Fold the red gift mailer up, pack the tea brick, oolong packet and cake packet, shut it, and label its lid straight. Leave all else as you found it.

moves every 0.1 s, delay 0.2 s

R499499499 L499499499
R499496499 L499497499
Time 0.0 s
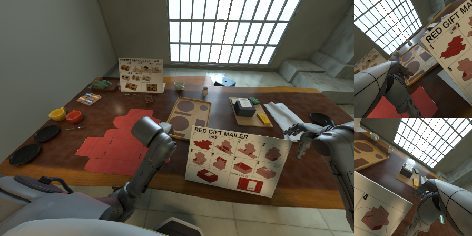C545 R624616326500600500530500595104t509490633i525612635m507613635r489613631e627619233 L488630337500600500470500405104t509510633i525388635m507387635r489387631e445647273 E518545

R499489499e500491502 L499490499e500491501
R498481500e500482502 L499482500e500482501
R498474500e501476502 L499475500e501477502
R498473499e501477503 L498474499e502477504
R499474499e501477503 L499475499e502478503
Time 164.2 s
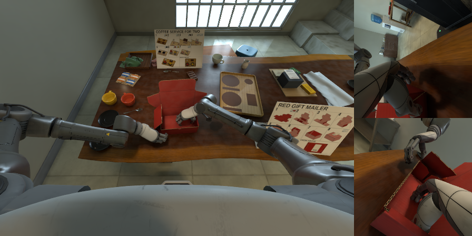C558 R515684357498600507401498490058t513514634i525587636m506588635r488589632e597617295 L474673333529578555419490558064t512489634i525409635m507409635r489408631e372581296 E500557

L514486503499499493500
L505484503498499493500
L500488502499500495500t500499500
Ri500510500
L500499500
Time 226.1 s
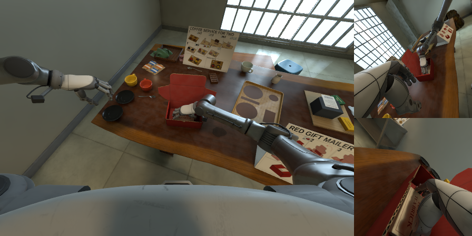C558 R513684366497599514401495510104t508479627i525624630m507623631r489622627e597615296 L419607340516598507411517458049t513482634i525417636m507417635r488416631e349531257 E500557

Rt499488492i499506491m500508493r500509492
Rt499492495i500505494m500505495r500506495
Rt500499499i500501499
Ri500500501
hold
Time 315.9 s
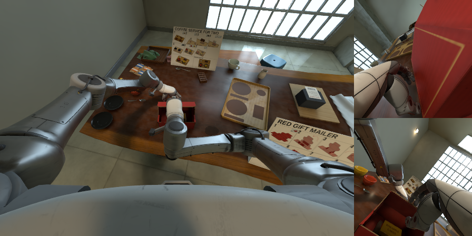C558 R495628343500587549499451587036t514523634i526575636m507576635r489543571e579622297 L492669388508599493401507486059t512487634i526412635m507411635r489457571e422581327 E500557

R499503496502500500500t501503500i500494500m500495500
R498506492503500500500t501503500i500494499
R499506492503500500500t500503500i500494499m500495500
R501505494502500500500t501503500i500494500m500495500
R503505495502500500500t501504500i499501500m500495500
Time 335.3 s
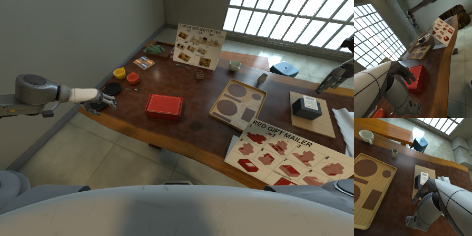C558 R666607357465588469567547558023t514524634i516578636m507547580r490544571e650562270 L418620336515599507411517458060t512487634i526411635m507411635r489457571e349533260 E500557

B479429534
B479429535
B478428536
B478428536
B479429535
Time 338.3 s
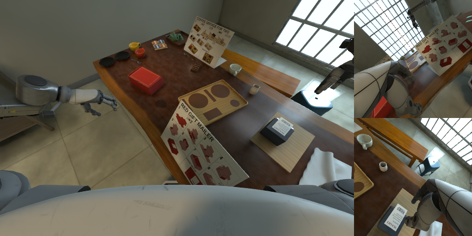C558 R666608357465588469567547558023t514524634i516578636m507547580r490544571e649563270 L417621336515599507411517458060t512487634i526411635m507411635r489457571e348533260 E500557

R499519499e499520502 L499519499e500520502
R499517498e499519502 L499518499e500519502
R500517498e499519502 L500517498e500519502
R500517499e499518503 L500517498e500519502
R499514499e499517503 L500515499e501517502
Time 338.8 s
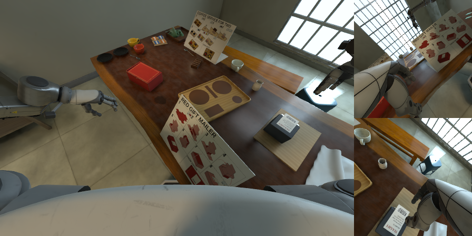C558 R666609357465588469567547558023t514524634i516578636m507547580r490544571e649564270 L417622336515599507411517458060t512487634i526411635m507411635r489457571e348534260 E500557

R499515499e499519502 L500516500e501518502
R500519499e499521502 L499519499e500521502
R500518499e499520503 L499519499e500521501
R499519499e499521502 L500520499e500521502
R499519498e499522502 L500520499e500522502
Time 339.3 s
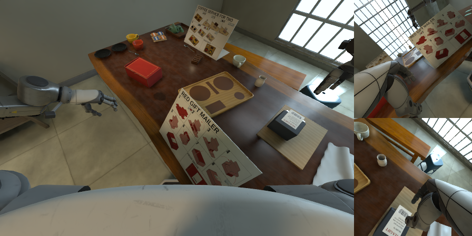C558 R666609357465588469567547558023t514524634i516578636m507547580r490544571e649563270 L417622336515599507411517458060t512487634i526411635m507411635r489457571e348534260 E500557

R500518498e499520502 L499518499e500520501
R500513499e499517503 L499514499e500517500
R499507499e499513503 L500508499e501512500
hold
R500499499
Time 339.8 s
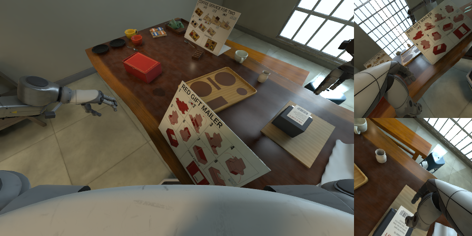C558 R666608357465588469567547558023t514524634i516578636m507547580r490544571e649563270 L417621336515599507411517458060t512487634i526411635m507411635r489457571e348534260 E500557

hold
hold
hold
R504513492498501502500
R508527485496501504500
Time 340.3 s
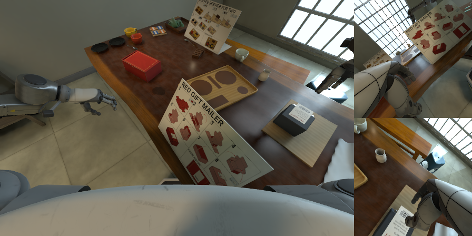C558 R666607357465588469567547558023t514524634i516578636m507547580r490544571e649563270 L418620336515599507411517458060t512487634i526411635m507411635r489457571e349533260 E500557

R509534484495502506500
R508535487495502507500 L500499499
R505533493495501507500
R502530497494500506500
R499522499494500506500
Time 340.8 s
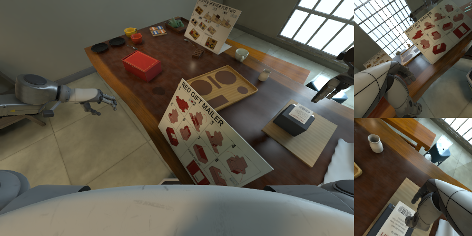C558 R669620351457583464564556553023t514524634i516578636m507547580r490544571e648568270 L417620336515599507411517458060t512487634i526411635m507411635r489457571e348533260 E500557

R497514498495500506500
R494506495496500505500
R492502492496500504500
R494500494
R497499497499500501500
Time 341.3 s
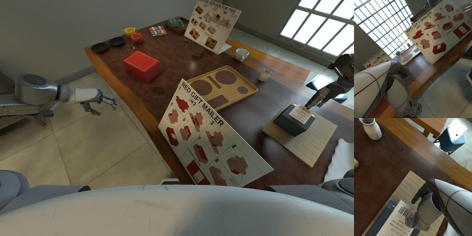C558 R668630350447573457556568546023t514524634i516578636m507547580r490544571e644572278 L417620336515599507411517458060t512487634i526411635m507411635r489457571e349533260 E500557

hold
hold
Rt501502500i500497500
Rt501506500i500493499
hold
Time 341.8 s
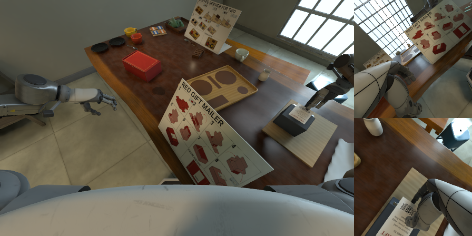C558 R667631348445571455555571545023t514524634i516578636m507547580r490544571e644573278 L417620336515599507411517458060t512487634i526411635m507411635r489457571e349533260 E500557

Ri500494500
Rt501504500i500496500
Ri500496500
Rt500504500i500495500
Rt500504500
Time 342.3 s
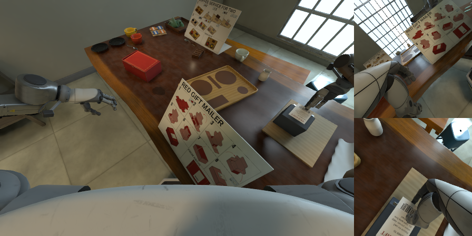C558 R667631348445571455555571545012t515531634i517569635m507547580r490544571e644573278 L418620336515599507411517458060t512487634i526411635m507411635r489457571e349533260 E500557

Ri500495500
Rt501504500i501495500
Rt501504500i501495500
Rt501504500i501495500
Rt500504500i500495500
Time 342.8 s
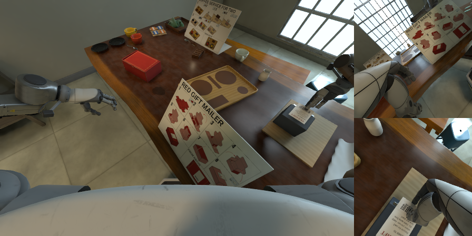C558 R667630348445571455555571545003t516536634i517562636m507547580r490544571e644573278 L417620336515599507411517458060t512487634i526411635m507411635r489457571e349533260 E500557

Rt500504500i500495500
Rt500502500
Rt501512496i502487495m500500499r500500499
Rt503525489i505474487m500500496r500500497
Rt504536481i507468480
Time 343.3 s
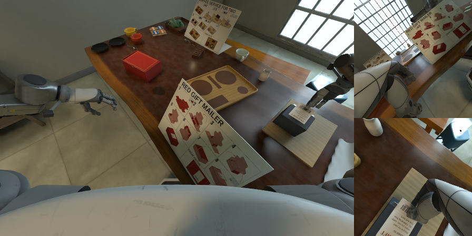C558 R667630348445571455555571545000t517539635i518558636m507547580r490544571e644573279 L418620336515599507411517458060t512487634i526411635m507411635r489457571e349533260 E500557

Rt505536481i506473483m500500497r500500497
Rt505536482i506473484m500500497r500500497
Rt504534484m500500497r500500497
Rt504533484i506472484m500500497r500500497
Rt504534483m500500497r500500497
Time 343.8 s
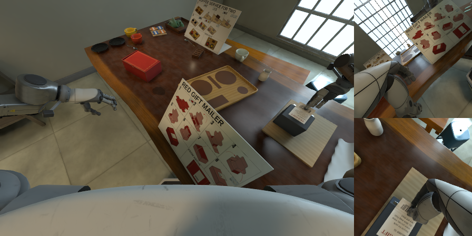C558 R667630348445570455554571545000t517541633i519552634m507547575r490544567e644573279 L418620336515599507411517458060t512487634i526411635m507411635r489457571e349533260 E500557

Rt504534483m500500497r500501497
Rt504534483m500500497r500501497
Rt504534483m500500497
Rt504534483m500501498r499501498
Rt504534483m500501498
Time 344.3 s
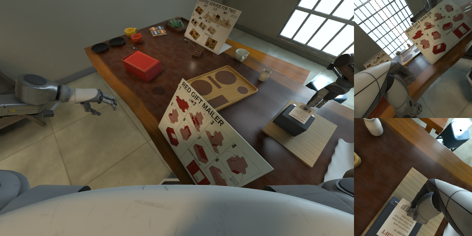C558 R667630348445570455554571544000t517541634i519552634m507547570r490545562e644572279 L418620336515599507411517458060t512487634i526411635m507411635r489457571e349533260 E500557

Rt505534483r499502499
Rt505534483
Rt505534483
Rt505534483
Rt505534483
Rt505534483
Rt505534483
R500500500t505534483i506473484
R500494499t505534482
R499486499t505535482
R497477497t505535482
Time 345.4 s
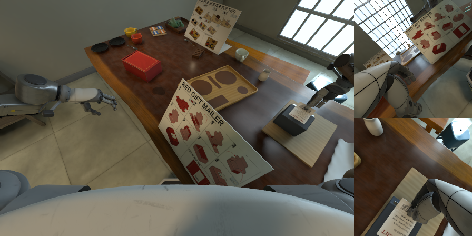C558 R667630348445570455554571544000t517541634i519552634m507548568r488547560e644572279 L418620336515599507411517458060t512487634i526411635m507411635r489457571e349533260 E500557

R496470496t505534482
R494465494501500499500t505534482
R494460494501500499500t505534482
R495457495502500498500t505534482
R496459497503500498500t505534482e507476491
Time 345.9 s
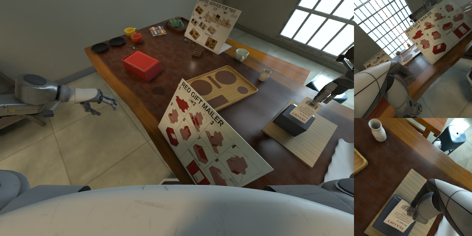C558 R665618347446571455555570545000t517542633i519552634m507548568r488547560e647567274 L417620336515599507411517458060t512487634i526411635m507411635r489457571e348533260 E500557

R498474497t505534482e505479495
R499490498500500500500t505534482e501491501
Rt505534482e499499503
Rt505534482
Rt505534482
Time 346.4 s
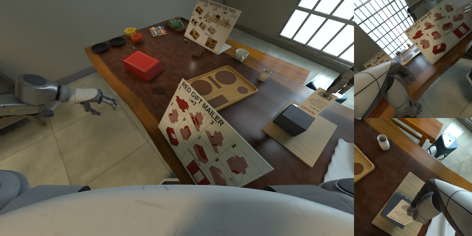C558 R664603346448574457557567547000t517542633i519552634m507548568r488547560e650558270 L418620336515599507411517458060t512487634i526411635m507411635r489457571e349533260 E500557

Rt505534482
Rt505534482
Rt505534482
R500498498t505534482
Rt505534482
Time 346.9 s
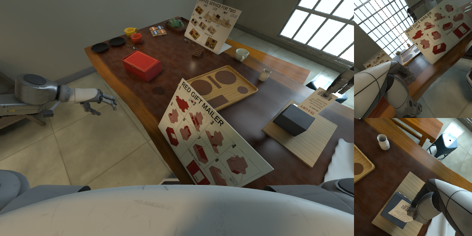C558 R664603346448574457557567547000t517542633i519552634m507548568r488547560e650558270 L417620336515599507411517458060t512487634i526411635m507411635r489457571e349533260 E500557

Rt505534482
Rt505534482i506473485
Rt505534482
R499498499t505534482 L499498499
R499493499t505534482i506473484e499497502 L499493499e500495502
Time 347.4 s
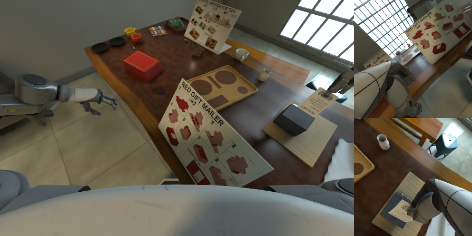C558 R664603346448574457557567547000t517542633i519552634m507548568r488547560e650558270 L417620336515599507411517458060t512487634i526411635m507411635r489457571e349533260 E500557

R500486499t505534482e499489502 L500486499e500488502
R500480499t505534482e499483503 L500480499e500482502
R499474499t505534482e499480503 L500475498e500479500
R499475499t506534482e499480502 L499476499e500479501
R500479498t506535482e499481502 L499480499e500481502
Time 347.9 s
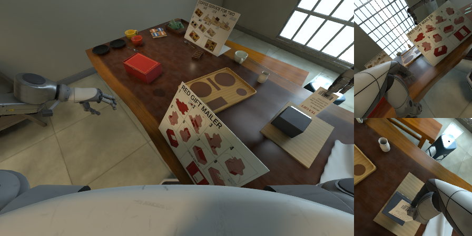C558 R664602346448574457557567547000t517542633i519552634m507548568r488547560e650559270 L417619336515599507411517458060t512487634i526411635m507411635r489457571e349533260 E500557

R500479499t506535482e499480502 L500479500e500481502
R499479499t506535482e499482502 L500479499e500482502
R499479499t506534482e499482502 L499480499e500481502
R499479498t506534482e499481502 L499480499e500481502
R500479498t506534482e499480502 L500480499e500481502
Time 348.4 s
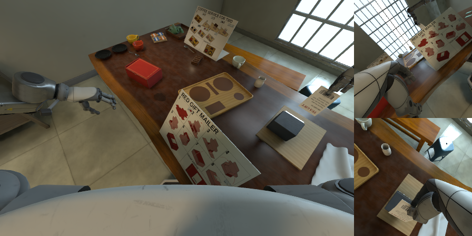C558 R664601346448574457557567547000t517543633i518553634m507548568r488547560e650558270 L417618336515599507411517458060t512487634i526411635m507411635r489457571e348533259 E500557

R500479499t506534482i506473485e499480502 L500479499e500480502
R499480499t506534482e499482502 L500480499e500481502
R499480499t506534482e499482502 L499481499e500482502
R499480499t506534482e499482502 L499480499e500482502
R500481499t506534482e499483502 L499482499e500483502
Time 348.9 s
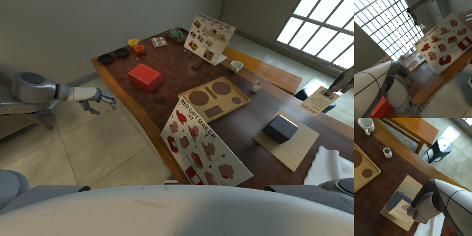C558 R664601346448574457557567547000t517543633i518553634m507548568r488547560e650558270 L418618336515599507411517458060t512487634i526411635m507411635r489457571e349533259 E500557

R499487498t506534482e499487501 L500488499e500487504
Rt506534482e499492501
Rt506534482
Rt506534482
Rt506534482
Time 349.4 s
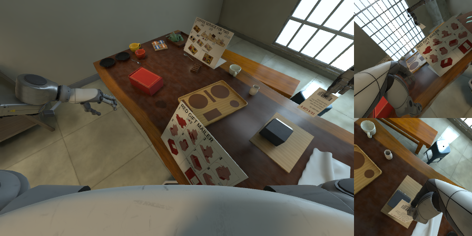C558 R664603346448574457557567547000t517543633i518553634m507548568r488547560e650558270 L418620336515599507411517458060t512487634i526411635m507411635r489457571e349533260 E500557

R500498499t506534482 L499498498
R497499499501498499500t506534482
R488500502502492498500t506534482
R478500505504485498500t506534482
R473501506505482497500t506534482
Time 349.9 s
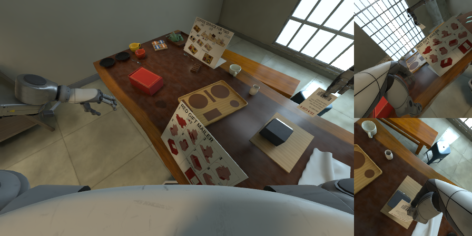C558 R663603346450575457557566549000t517543633i518553634m507548568r488547560e650558269 L417620336515599507411517458060t512487634i526411635m507411635r489457571e348533260 E500557

R473501506505482497500t506534482
R473501506505482498500t506534482
R473501506505482498500t506534482
R473501506504482497500t506534482
R473501506504482497500t506534482
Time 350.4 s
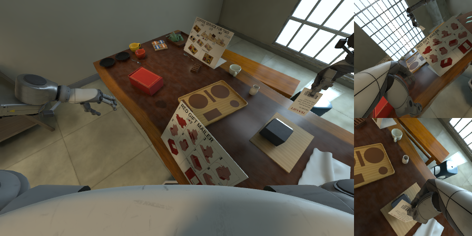C558 R650605349470581450540559571000t517543633i518553634m507548568r488547560e651560268 L418620336515599507411517458060t512487634i526411635m507411635r489457571e349533260 E500557

R473501506504481499500t506534482
R473501505503481500500t506534482
R473502505503482500500t506534482
R473502506503481500500t506534482
R474502505502481501500t506534481
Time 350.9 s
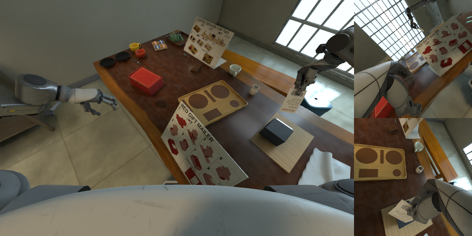C558 R636606353491585448515552584000t517543633i518553634m507548568r488547560e650563270 L418620336515599507411517458060t512487634i526411635m507411635r489457571e349533260 E500557

R473502505502481501500t506535481
R473502505502481501500t506535481
R473502505502481500500t506534482i506473485
R473502505502482500500t506534482
R474502505501481501500t506534482
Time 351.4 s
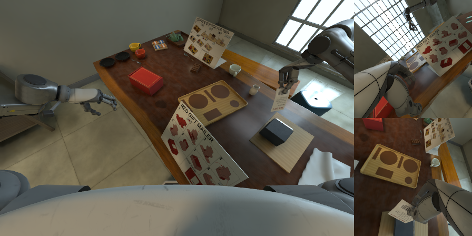C558 R623608356509587452484549586000t517543633i518553634m507548568r488547560e647566275 L418620336515599507411517458060t512487634i526411635m507411635r489457571e349533260 E500557

R474503505500481501500t506534481
R474502505500481500500t506534481
R473502505500482500500t506534481
R473502505500481501500t506534482
R474502504500481501500t506534482
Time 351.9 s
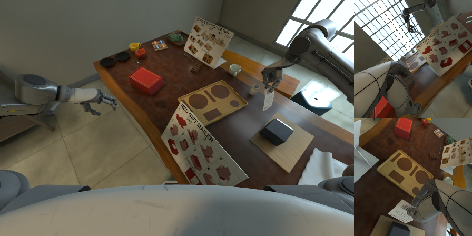C558 R609609360525588459455548575000t517543633i518553634m507548568r488547560e643570282 L418620336515599507411517458060t512487634i526411635m507411635r489457571e349533260 E500557

R474502504501481501500t506534482
R474502504501481500500t506534481
R474502504500481500500t506534481
R475502504499481500500t506534481
R474503505499481499500t506534481
